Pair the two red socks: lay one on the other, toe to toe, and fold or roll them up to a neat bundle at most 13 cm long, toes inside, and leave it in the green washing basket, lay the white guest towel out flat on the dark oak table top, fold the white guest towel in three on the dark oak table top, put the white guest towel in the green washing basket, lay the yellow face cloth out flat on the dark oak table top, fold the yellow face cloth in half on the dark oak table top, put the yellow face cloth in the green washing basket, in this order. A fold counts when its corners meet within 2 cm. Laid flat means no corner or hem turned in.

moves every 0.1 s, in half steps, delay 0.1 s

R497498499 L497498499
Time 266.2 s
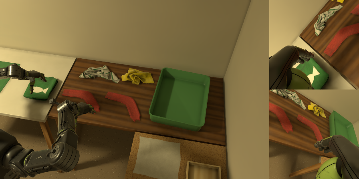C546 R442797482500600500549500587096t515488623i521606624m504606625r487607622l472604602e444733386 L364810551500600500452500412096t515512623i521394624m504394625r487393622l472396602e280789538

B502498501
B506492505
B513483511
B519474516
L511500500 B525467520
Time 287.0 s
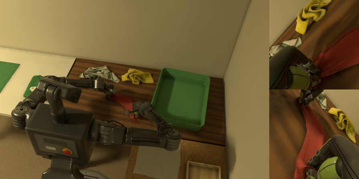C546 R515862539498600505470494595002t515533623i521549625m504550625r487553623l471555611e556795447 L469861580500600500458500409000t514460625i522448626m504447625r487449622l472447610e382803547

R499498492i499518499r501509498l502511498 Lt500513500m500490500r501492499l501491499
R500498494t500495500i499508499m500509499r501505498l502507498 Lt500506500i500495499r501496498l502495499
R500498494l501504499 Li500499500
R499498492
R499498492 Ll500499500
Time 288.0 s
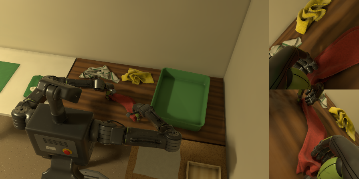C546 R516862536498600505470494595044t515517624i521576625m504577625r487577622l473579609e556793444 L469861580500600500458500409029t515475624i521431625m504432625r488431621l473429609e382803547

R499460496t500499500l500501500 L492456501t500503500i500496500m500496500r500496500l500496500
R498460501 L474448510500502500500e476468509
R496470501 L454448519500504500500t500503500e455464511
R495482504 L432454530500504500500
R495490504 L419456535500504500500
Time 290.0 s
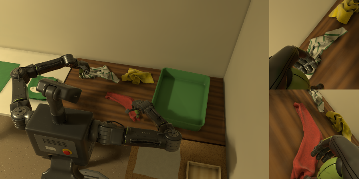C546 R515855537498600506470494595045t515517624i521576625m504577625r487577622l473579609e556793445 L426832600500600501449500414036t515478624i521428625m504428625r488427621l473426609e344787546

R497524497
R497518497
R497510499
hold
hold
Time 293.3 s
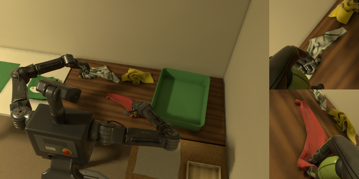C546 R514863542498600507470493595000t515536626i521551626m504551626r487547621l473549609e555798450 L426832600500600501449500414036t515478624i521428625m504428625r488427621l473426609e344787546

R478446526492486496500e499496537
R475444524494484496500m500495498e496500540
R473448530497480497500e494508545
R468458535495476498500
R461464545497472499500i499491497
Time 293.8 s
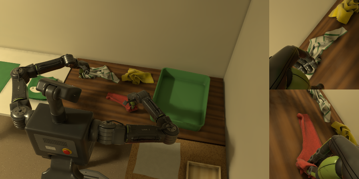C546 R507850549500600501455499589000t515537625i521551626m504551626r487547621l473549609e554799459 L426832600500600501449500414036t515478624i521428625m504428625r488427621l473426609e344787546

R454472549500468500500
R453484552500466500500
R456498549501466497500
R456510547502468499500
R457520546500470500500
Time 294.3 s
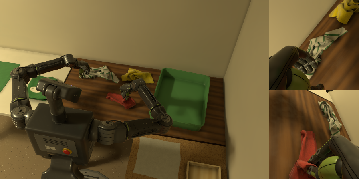C546 R497846562500600500432500573000t515537625i521551626m504551626r487547621l473549609e548804478 L426832600500600501449500414036t515478624i521428625m504428625r488427621l473426609e344787546

R462524542500472500500
R465526539502476499500
R473530530502480499500
R479532523502484499500
R481534518500486500500
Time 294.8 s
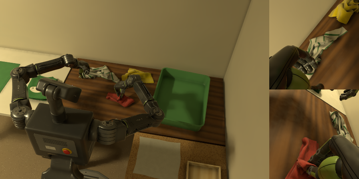C546 R487854574500600500415500553000t516537625i521551626m504550626r487547621l473549609e539809493 L426832600500600501449500414036t515478624i521428625m504428625r488427621l473426609e344787546

R484532515500490500500
R490520508502494499500
hold
hold
hold
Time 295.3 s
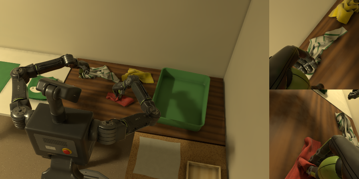C546 R484860576500600501412500547000t516537625i521551626m504550626r487547621l473549609e534813498 L426832600500600501449501414036t515478624i521428625m504428625r488427621l473426609e344787546

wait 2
Rt500514495i500493497m500498498r500502501l499502500
R501498497t500503498i500503500m500506500r500510501l499507500
R503498497t499492499i500514501m500516500r500517501l498518501
Rt499488499i500515500m501514500r500519500l500518500
R501498497t499487500i500518500m500513500
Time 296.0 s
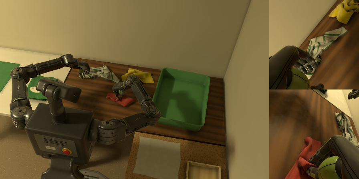C546 R485860576500600501412499547004t515536625i521554627m504557625r487556622l471557610e534813497 L426832600500600501449500414036t515478624i521428625m504428625r488427621l473426609e344787546

R501498497t500493500i500510499r500507499l501507499
R503496497i500504499l501504500
Rm500501500
R501498497
R501498497
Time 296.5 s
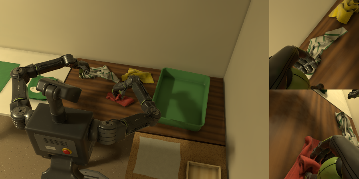C546 R486860576500600501412499547030t515524624i521569625m504569625r487570621l472572609e535813497 L426832600500600501449500414036t515478624i521428625m504428625r488427621l473426609e344787546

R503498497
R501494497
R499476498
R496458500499500498500
R490454502499498498500e496474518
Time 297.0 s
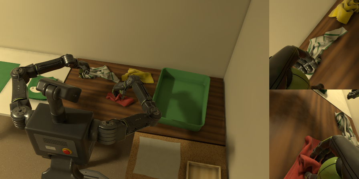C546 R486858576500600501412499547030t515524624i521569625m504569625r487570621l473572609e535812497 L426832600500600500449500414036t515478624i521428625m504428625r488427621l473426609e344787546

R478458510499494498500t500494500i500506500m500506500r500506500l500506500
R461472521499488496500t500493500i500508500m500508500r500508500l500507500
R441486531498482494500
R426498541497476493500m500503500
R424504543496476491500
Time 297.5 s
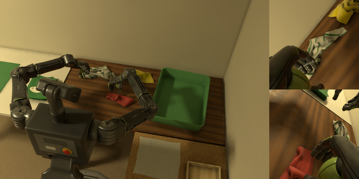C546 R478850580503600499408503540043t515518624i521576625m504576625r487577621l473578610e529807505 L426832600500600501449500414036t515478624i521428625m504428625r488427621l473426609e344787546

R450504525498484494500
R481498507
hold
hold
hold
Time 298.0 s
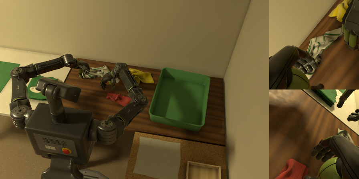C546 R467851587507600498404507528045t515517624i521577625m504577625r487578621l473579610e517806515 L426832600500600501449501414036t515478624i521428625m504428625r488427621l473426609e344787546

hold
hold
R501500497
hold
hold
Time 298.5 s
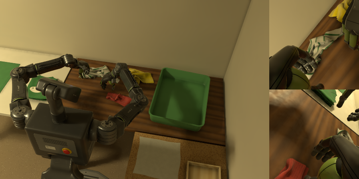C546 R468851587506600498404507528045t515517624i521577625m504577625r487578621l473579610e517806515 L426832600500600500449501414036t515478624i521428625m504428625r488427621l473426609e344787546

hold
R497524499497500493500
R494548500498500488500
R494550500498500490500
R497536499498500494500
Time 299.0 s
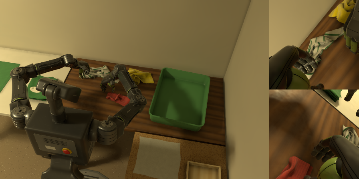C546 R467856587511599497405511528045t515517624i521577625m504577625r487578621l473579610e515807516 L426832600500600501449501414036t515478624i521428625m504428625r488427621l473426609e344787546

R501524497
R501520497
hold
hold
hold
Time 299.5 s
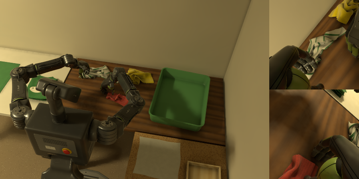C546 R467863587513599496405514528044t515517624i521576625m504577625r487578621l473579610e513810516 L426832600500600501449501414036t515478624i521428625m504428625r488427621l473426609e344787546

R503502497t500506500i500496501m500495500r500495500l500496500
hold
R505502496i500495500m500495500r500495500
R509504495t500505500i500493500m500495500r500495500l500496500
R509504495t500504500i500494500m500495500r500495500l500496500
R509502495t500504500i500494500m500495500r500496500l500496500
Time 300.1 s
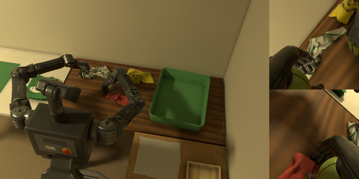C546 R468863587513599496405513528033t515523624i521572626m504571625r487572621l472574610e513810516 L426832600500600501449501414036t515478624i521428625m504428625r488427621l473426609e344787546

Rt500504500i500493500m500495500r500496500l500496500
R507502495t500504500i500493500m500495500r500496500l500495500
R507502495t500505500i500494500m500495500r500496500l500495500
R509502495t500505500i500493500m500495500r500496500l500494500
R509500496t500505500i500493500m500495500r500496500l500494500
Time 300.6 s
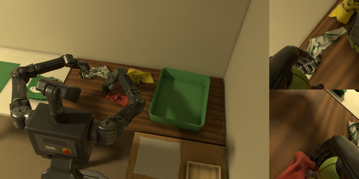C546 R469863586513599496405514528018t515529625i521563626m504563625r487565621l472567610e514810515 L426832600500600500449501414036t515478624i521428625m504428625r488427621l473426609e344787546

R507500497t500505500i500493500m500495500r500496500l500494500e504494499
R507500495t500505500i500493500m500494500r500495500l500494500
R507500495t500505500i500493499m500494500r500495500l500494500
R505500496t500506500i500492499m500494500r500495500l500494500
R505500496t500506499i500493498m500494499r500495500l501494500
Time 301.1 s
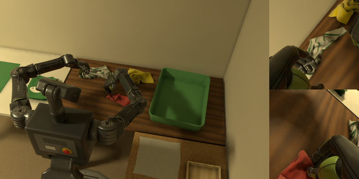C546 R471863586513599496405514528003t515536625i521553626m504554626r487557621l472557610e515809515 L426832600500600500449501414036t515478624i521428625m504428625r488427621l473426609e344787546

R505500496t500507499m500493499r500495500l501494500
R505500496t500507498m500497499r500492500l500495499
Rt500512496i499493497m501497498
Rt501517495i499491497m501496498
R501498497t501518495m501496498
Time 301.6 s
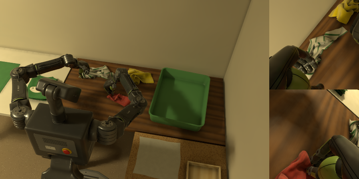C546 R471863586513599496405514528000t515536625i522551626m504550626r487549622l472549609e516809514 L426832600500600501449501414036t515478624i521428625m504428625r488427621l473426609e344787546

hold
Ri498490496
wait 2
R512476493503500507500
R524452491505500513500
R532442488506502515500m500495498
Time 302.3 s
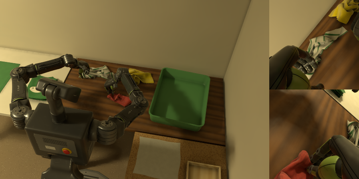C546 R472862585511599496405512528000t515538626i522552626m504551626r487547621l472549609e517809513 L426832600500600500449500414036t515478624i521428625m504428625r488427621l473426609e344787546

R534444487504502516500
R541450484502502512500
R551456481502504506500
R558468478501504502500
R562482477498504501500e534484472
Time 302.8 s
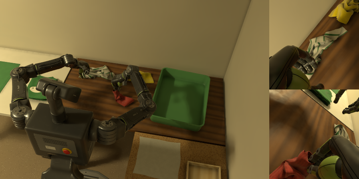C546 R484847581500600501405500531000t515538626i522552626m504550626r487547621l472549609e528807506 L426832600500600501449501414036t515478624i521428625m504428625r488427621l473426609e344787546

R564500478498504501500e530492472
R562512479500504500500
R554522480500504500500
R545528483
R536530488499502498500
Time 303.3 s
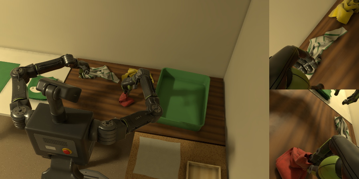C546 R499849576500600500406500534000t515538626i522552626m504550626r487547621l472549609e536806498 L426832600500600501449501414036t515478624i521428625m504428625r488427621l473426609e344787546

R526530490
R512518493
R503504497
hold
hold
hold
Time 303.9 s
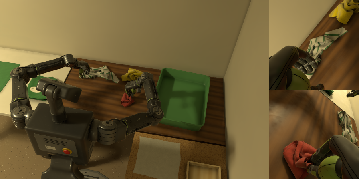C546 R506855574500600500406500535000t515538626i522552626m504550626r487547621l472549609e538808495 L426832600500600501449500414036t515478624i521428625m504428625r488427621l473426609e344787546

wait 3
R497496497
hold
R499498498
hold
Rt501513495i499491497m500498498r500502500l500502501
R503498497t501502497i499501499m500507499r500509501l498509502
R505498496t500490499i499514501m500512499r500520502l499518501
